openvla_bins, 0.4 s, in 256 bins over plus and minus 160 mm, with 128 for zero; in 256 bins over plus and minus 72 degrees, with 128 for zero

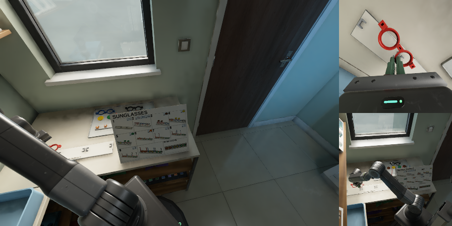R -700 215 781, 0 70 71, 48 -63 61, 5. Base. Head -46 45. Camera 777, 0 -70 -71

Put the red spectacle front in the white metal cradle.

104 162 119 128 116 116 0 128 128 128 128 128
